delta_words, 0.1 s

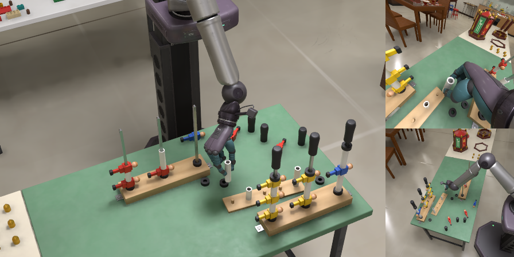R 53 1321 1239, 25 92 -31, -77 0 -64, 5, tips 15 32 124, 16 60 125, 6 45 63, -10 43 56, -22 42 51. Base. Camera 1464, -3 68 73, 100 4 0

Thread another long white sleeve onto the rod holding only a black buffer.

R left 23 up 76 away 39 cw 8 close 5t502516495i502485495m500500500r500499500l500500500 B500500500
